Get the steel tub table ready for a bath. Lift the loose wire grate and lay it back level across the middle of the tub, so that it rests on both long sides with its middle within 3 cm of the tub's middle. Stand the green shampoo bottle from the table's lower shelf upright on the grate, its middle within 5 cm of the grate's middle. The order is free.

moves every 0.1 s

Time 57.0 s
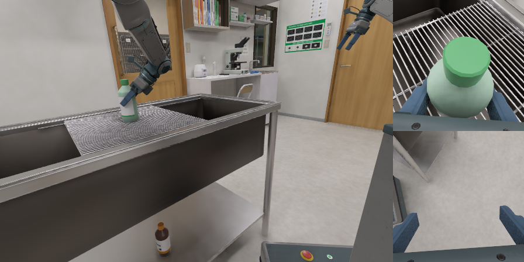C519 R695492524461590519528492596110e702477431 L426534445427568498497500600064e465452367

hold
hold
L501498499500500500500
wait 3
L501498499500500500540
hold
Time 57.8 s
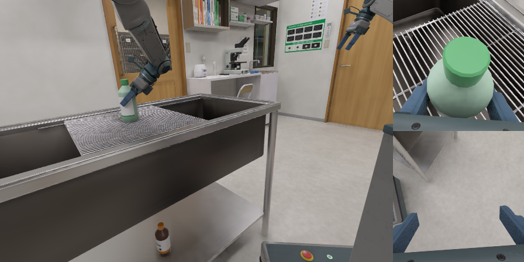C519 R694492524461590519528492596110e702477431 L426534445427568498497500600064e465452367

hold
hold
hold
hold
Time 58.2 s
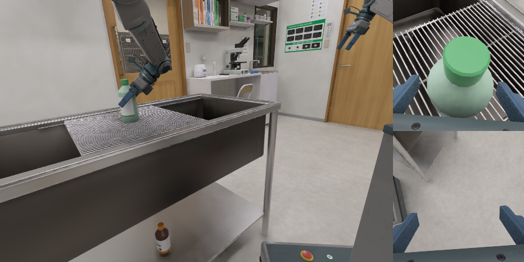C519 R694492524461590519528492596110e702477431 L426534445427568498497500600104e465452367

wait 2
L504498498
L514495498
L525492498
L533487499
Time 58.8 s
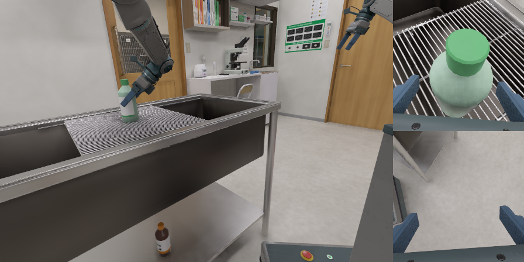C519 R694492524461590519528492596110e702477431 L429533445427568498497500600104e465452366

L538483499
L541476499500499500500
L544471499
L545467499
